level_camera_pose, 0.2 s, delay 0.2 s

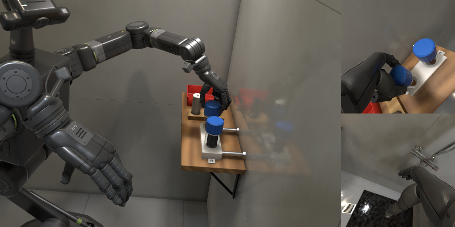R -113 413 420, 0 100 0, 98 0 -19, 96, tips 15 -12 123, 21 106 124, 4 106 125, -13 107 122, -28 104 102. L 187 559 989, 0 100 0, -94 -1 35, 52, tips 15 -13 124, 24 -80 126, 7 -81 125, -10 -40 60, -21 -40 54. Base. Camera 688, 3 52 86, 100 -6 0
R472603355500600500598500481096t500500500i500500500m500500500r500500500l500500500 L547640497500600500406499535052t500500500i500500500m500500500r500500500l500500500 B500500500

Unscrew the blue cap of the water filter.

L547640497500600500413500451038t502486498i499506500m500507499r500499498l500499498
